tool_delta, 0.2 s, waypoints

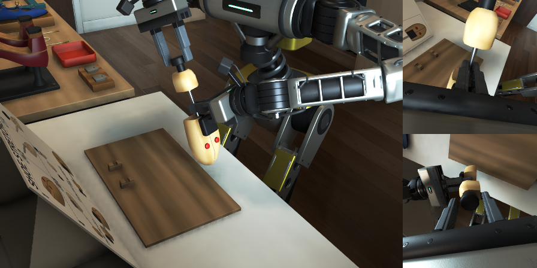R -54 388 941, 31 92 -25, -79 39 46, 46. L -15 493 912, -73 41 55, 60 0 80, 7. Base. Camera 1418, 0 53 85, 100 0 0

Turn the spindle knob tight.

R500500500500500476500 L501500500500500500494 B500500500
